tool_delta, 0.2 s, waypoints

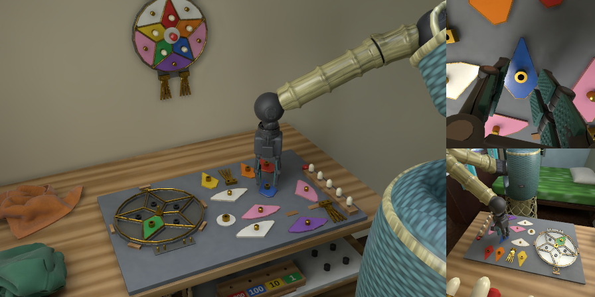R 114 784 1213, -1 100 -1, 99 1 -13, 40. Camera 1626, -1 49 87, 100 3 0

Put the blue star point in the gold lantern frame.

R501500522500500500499
